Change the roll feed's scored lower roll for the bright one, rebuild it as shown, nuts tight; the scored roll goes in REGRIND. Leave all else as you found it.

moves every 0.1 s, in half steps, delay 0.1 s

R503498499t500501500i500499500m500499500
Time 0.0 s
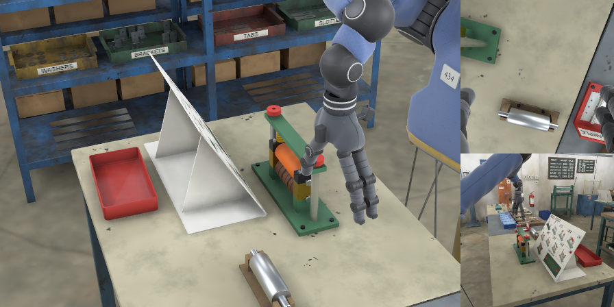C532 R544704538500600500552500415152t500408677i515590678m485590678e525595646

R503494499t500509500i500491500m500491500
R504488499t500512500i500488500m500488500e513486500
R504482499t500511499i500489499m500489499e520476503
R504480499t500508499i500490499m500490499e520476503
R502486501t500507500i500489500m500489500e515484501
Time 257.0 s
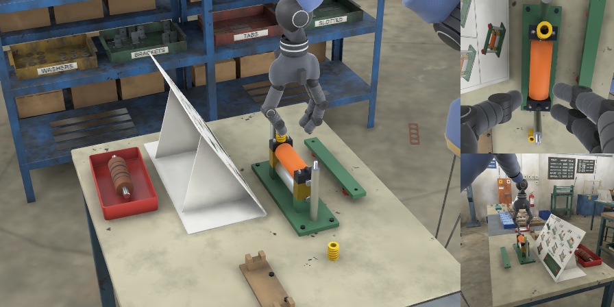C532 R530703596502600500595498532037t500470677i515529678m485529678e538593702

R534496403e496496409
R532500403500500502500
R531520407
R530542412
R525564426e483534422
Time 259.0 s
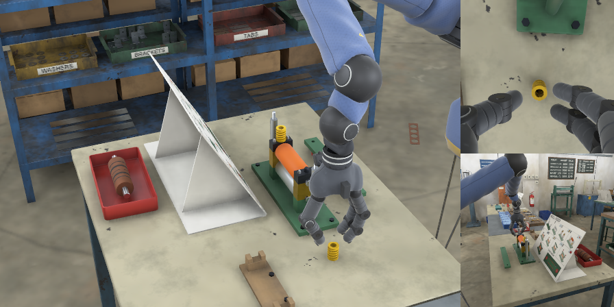C532 R545741549500600500595500532037t500470677i515529678m485529678e531611650

R502530498
R502538498
R502532498
R502520500
hold
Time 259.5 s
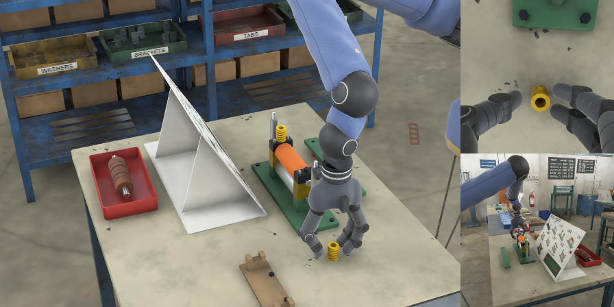C532 R545749548500600500595500532037t500470677i515529678m485529678e529617648

hold
R502498498
hold
Rt500505500i500496500m500495500
Rt500506500i500495500
Rt500506500i500495500m500495500
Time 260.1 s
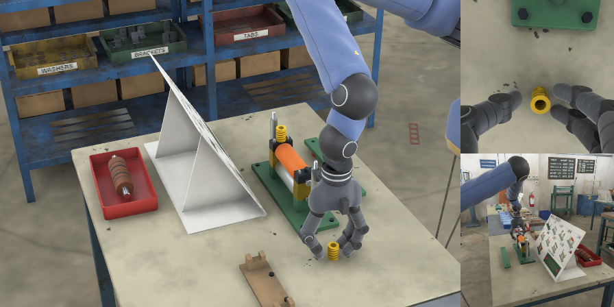C532 R545749548500600500595500532030t500473677i515526678m485525678e529617648

Rt500506500i500495500m500494500
Rt500506500i500495500m500495500
Rt500506500i500495500m500494500
Rt500506500i500495500m500494500
Rt500506500i500495500m500494500
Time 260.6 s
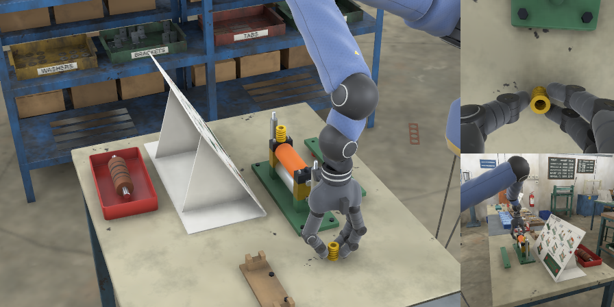C532 R545749548500600500595500532015t500481677i515519678m485518679e529617648

Rt500502499i500499500m500498499
Rt500505497i500497498m500497498
Rt500508496i500495498m500494497
Rt500510496i500493497m500493497
R502494498
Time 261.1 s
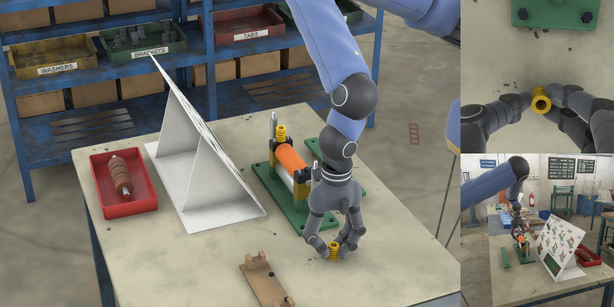C532 R545750548500600500595500532013t500483676i515519678m485517678e529617648

R502484498
R502470502e509482506
R501448513m500493498
R497426522
R493414533
